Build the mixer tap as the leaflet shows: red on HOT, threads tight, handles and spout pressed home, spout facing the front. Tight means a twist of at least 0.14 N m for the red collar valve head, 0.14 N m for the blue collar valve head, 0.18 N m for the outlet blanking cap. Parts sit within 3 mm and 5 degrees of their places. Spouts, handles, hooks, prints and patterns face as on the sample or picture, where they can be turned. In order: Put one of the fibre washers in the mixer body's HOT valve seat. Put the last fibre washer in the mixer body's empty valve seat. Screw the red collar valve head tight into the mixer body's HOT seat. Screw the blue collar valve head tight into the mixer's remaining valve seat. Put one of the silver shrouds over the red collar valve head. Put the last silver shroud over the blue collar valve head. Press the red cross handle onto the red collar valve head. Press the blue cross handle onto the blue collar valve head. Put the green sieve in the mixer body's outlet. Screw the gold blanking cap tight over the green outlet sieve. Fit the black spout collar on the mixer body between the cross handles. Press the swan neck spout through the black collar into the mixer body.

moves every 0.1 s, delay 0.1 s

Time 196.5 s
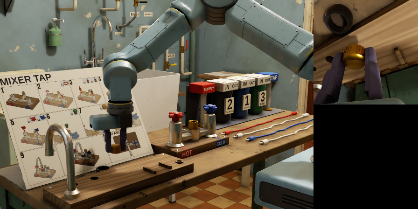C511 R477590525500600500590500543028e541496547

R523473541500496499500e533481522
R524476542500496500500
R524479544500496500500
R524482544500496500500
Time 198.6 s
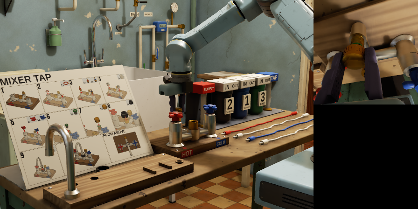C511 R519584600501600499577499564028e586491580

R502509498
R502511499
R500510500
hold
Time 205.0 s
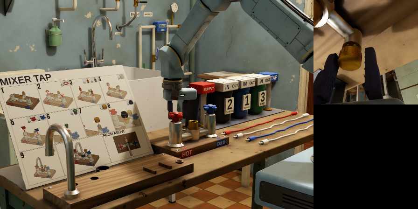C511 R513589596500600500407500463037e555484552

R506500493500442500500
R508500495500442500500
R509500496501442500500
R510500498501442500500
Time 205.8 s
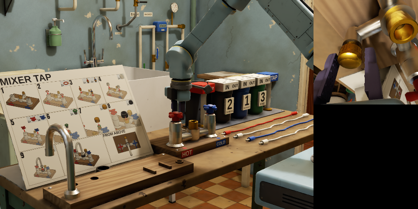C511 R519588593500600500554500416037e571482564

R506501507500445500500
R504501508500445500500
R502500509500446500500
R501500509500447500500
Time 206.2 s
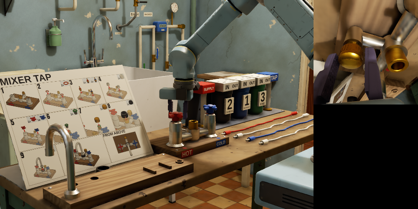C511 R522589597500600500598500482037e579484571

R499500508500447500500e519518523
R497500506500454500500e520522525
R496500505500467500500e511516516
R495500501500480500500
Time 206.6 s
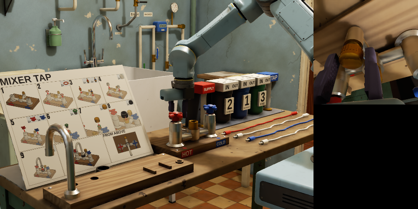C511 R521588600499600500586500551037e586491580

R497500499500491500500
hold
hold
R499501500500500500482
hold
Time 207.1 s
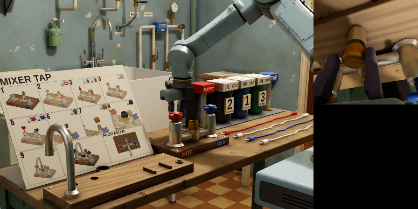C511 R520588600499600500579500562037e587493581

hold
R500500499
hold
hold
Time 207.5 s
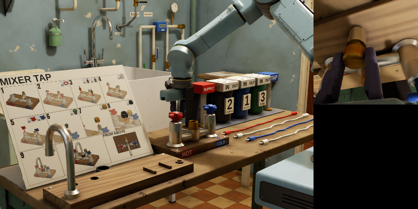C511 R520588600499600500578500562028e586493581

hold
hold
R501500497499522499500e486487486
R502500494499545499500e479480477
R501500493500554499500
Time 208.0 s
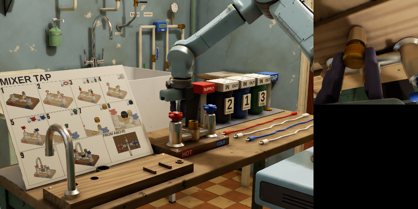C511 R520588600500600500585500552027e584491579

R500500493500553500500
R499500493500554500500
R498500493500554499500
R496500493500556500500
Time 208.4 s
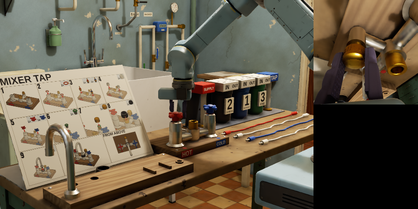C511 R521589597500600500599500486027e578485572

R495500494500557500500
R494500495500558499500
R493500496500557500500
R493500497500558500500
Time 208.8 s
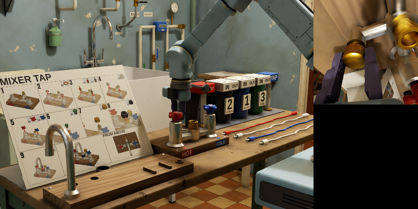C511 R519589595500600500556500417027e571483565

R493500499500557500500
R493500500500557500500
R493500502500557500500
R494500503500558500500
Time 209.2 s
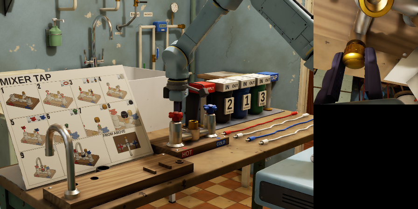C511 R516589595500600500464500407027e564482559

R495500504500558500500
R496500505500558500500
R497500505500558500500
R499500506500557500500
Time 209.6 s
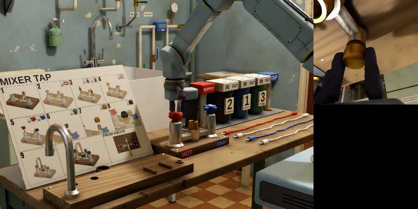C511 R514589596500600500409500458027e556483553

R500500506500558500500
R502500505500558499500
R503500505500558500500
R504500504500558500500
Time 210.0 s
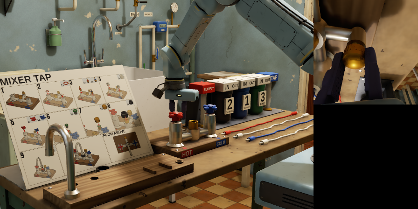C511 R514589599500600500409500541027e550486548

R505500502500557500500
R506500501500558500500
R506500500500557500500
R506500498500557500500
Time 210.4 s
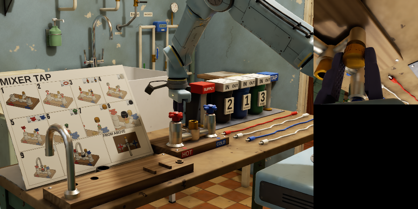C511 R517589601500600500482501598027e543489542

R506500497500558500500
R505500495500558500500
R505500494500558500500
R503500495500544500500
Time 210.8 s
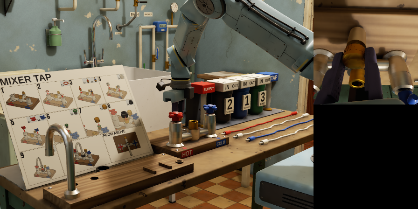C511 R520589601500600500563500577027e537493535

R501500497500522500500
R500500498500506500500
hold
hold
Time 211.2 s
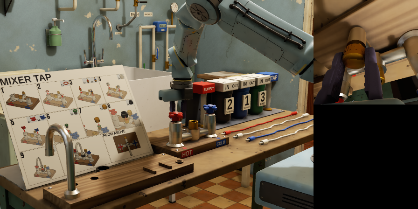C511 R520589599500600500589500546027e533496531

R500500499500499500510
hold
hold
hold
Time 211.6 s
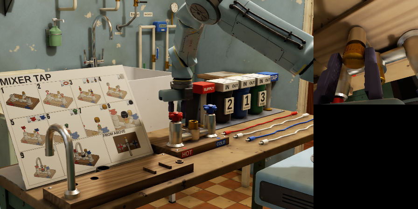C511 R521589599500600500589500546038e533496531

R500500501499494500500
R501501503499485500500
R500501505500470500500
R498501506500454500500
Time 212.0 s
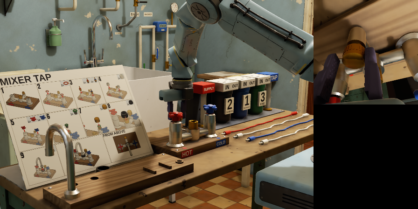C511 R521589600500600499584500554038e534495532

R494500506500445500500
R491500505500443500500
R491500502500442500500
R491500500500442500500
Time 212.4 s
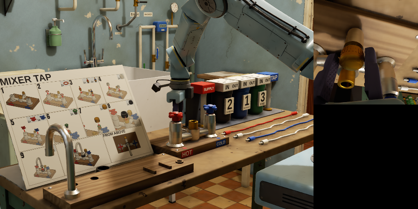C511 R518590602501600500524500597038e540491539

R491500498499442500500
R491500496499442500500
R493500494500442500500
R494500493500442500500
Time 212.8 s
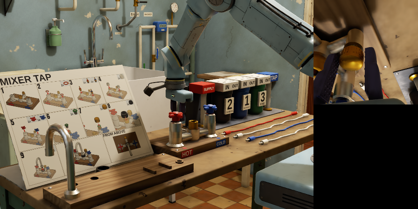C511 R515590602501600499450501586038e546488546

R495500491500442500500
R498500491500442500500
R500500490500442500500
R502500491499442500500
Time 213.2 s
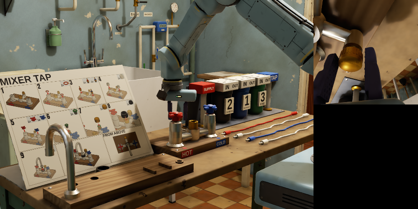C511 R512590598501600500400501506038e552485550

R504500491499442500500
R505500492500442500500
R507500493500441500500
R508500495500442500500
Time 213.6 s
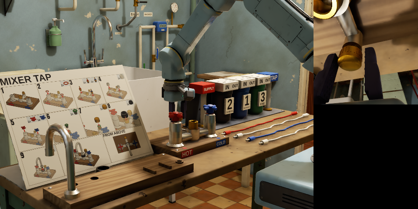C511 R514590594501600499431500427038e559483555

R509500498500443500500
R510500499499442500500
R510500501499442500500
R509500504500442500500
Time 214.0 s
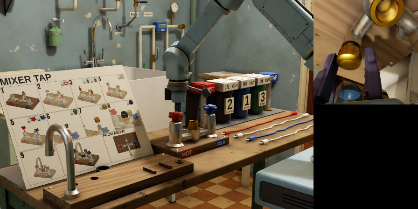C511 R517589593501600499511499401038e567482561

R508500505500443501500
R507500507499443500500
R505500508499445500500
R503500508500447500500
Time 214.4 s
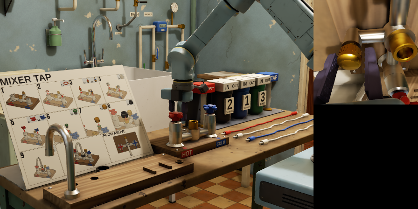C511 R521589595501600499583499444038e575483568

R502500509500447500500
R500500509499447500500e518515521
R498501508499449500500e523523528
R496501506500460501500e517520521
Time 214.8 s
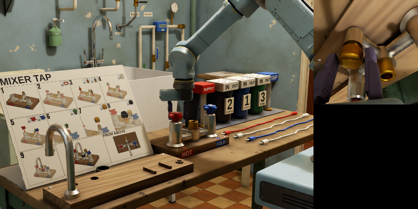C511 R522589598501600499598499521038e582488576

R494500502500472501500e506512510
R496500499500486500500
hold
R499500500500500500500
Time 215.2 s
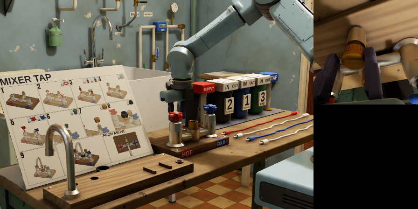C511 R520589600500600500580500560038e586494582

hold
R499500500500500500481
hold
hold
hold
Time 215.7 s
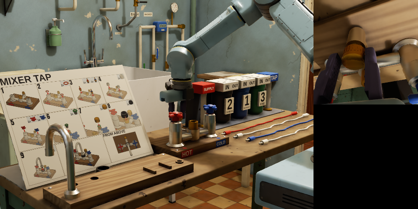C511 R520589600500600500579500561035e586494582

hold
R500500500
hold
hold
R501501497500521500500e487486486
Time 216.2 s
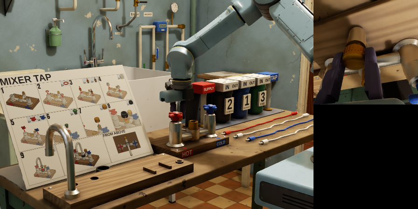C511 R520589600500600500579500561027e586494582

R501500494500543500500e481479477
R501500493500552500500e484484480
R500500493500552500500
R498500493500553500500
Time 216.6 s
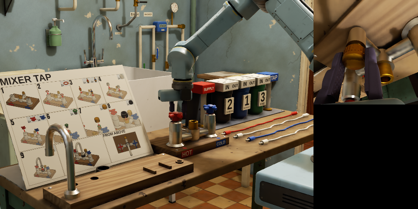C511 R521589598500600499599500515027e581488575

R497500493500554500500
R496500494500555500500
R494500494500557500500
R493500495500557499500
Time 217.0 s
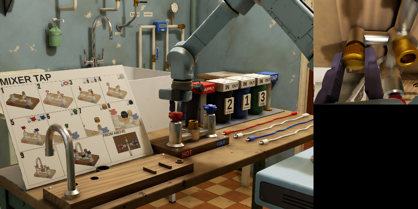C511 R520590595500600499579500439027e575484569

R493500497500557499500
R492500498500557500500
R492500499500558500500
R492500501500558500500
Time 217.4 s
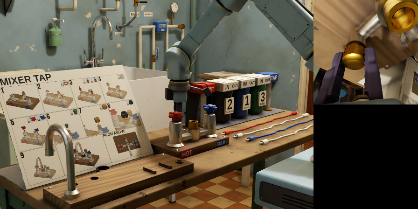C511 R517590594500600499506499400027e567483562

R493500502500557500500
R494500503500558500500
R495500505500558499500
R496500505500558499500
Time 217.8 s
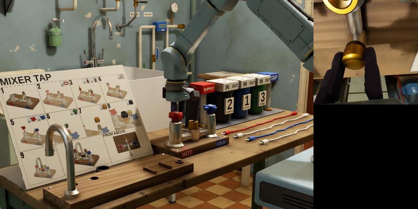C511 R515590596500600500428500430027e560483556

R497500506500558500500
R499500506500557500500
R500500506500557500500
R502500506500558500500
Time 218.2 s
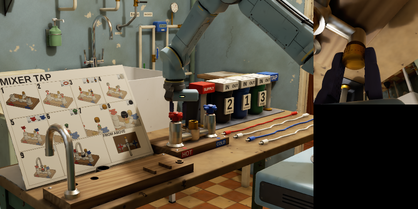C511 R514590598500600499400500498027e553485551

R503500505500558500500
R504500504500558500500
R505500503500558500500
R505500501500557500500
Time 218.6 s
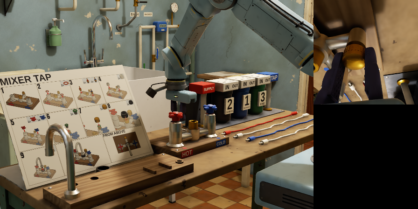C511 R515590601500600500442500582027e546488545

R506500500500557500500
R506500498500558500500
R506500497500558500500
R505500495500559500500
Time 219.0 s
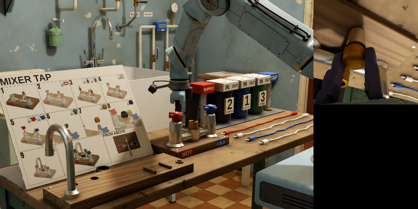C511 R518590601500600500524500597027e540491539

R504500494500559500500
R503500494499546500500
R501500495499524500500
hold
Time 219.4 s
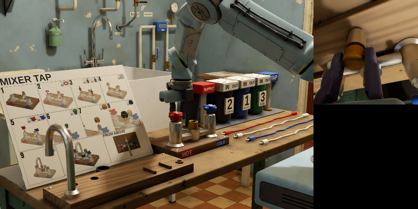C511 R520590600500600500582500557029e533496532

hold
R499501498500500500510
R499501498500500500509
hold
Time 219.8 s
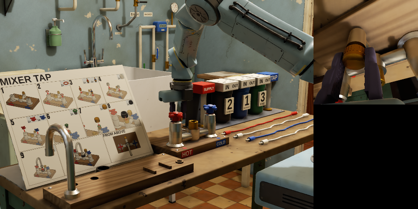C511 R520590600500600500588500547028e533496531

hold
R499501498
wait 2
R501493499499499500519
R501484498
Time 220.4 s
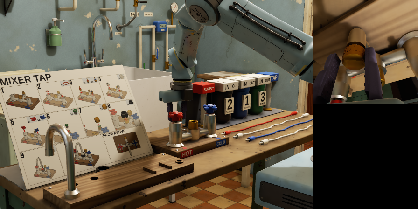C511 R521590600500600500589500546037e533496531

R496473493501499501500
R489469485503498502500
R481474473505497502500e506479469
R474483465506497503500
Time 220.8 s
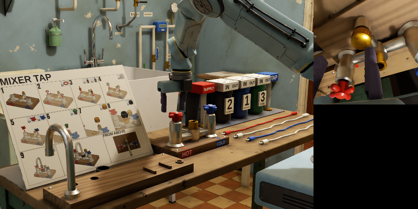C511 R518580596499600502588500547056e535490525

R470492460506497503500
R469497459507496503500
R469501460507496504500
R470503459507496505500
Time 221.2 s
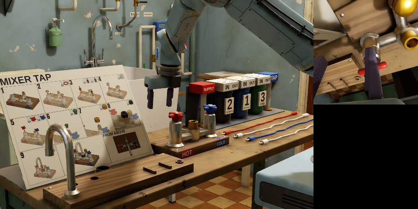C511 R506575580494599511586499552056e536485508

R470506460507496505500
R469509460508496505500
R469512460508496505500
R470513460508496505500
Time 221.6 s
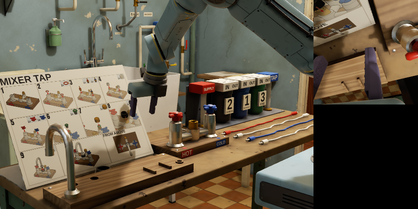C511 R493578563486597521582500557056e535486491

R471515462507496505500
R471518463506496506500e494524461
R472522464506496505500e493529462
R473525465506497505500
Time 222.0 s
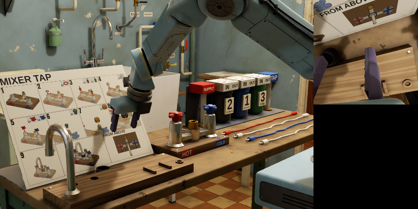C511 R481584546477592530579500561056e533494474

R477528469505497504500
R481530474505497504500
R486526482
R493519490502499502500
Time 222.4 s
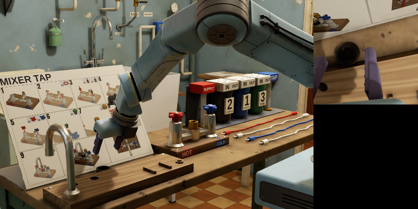C511 R471596533470588537576499565056e531506462

R497510496
hold
hold
hold
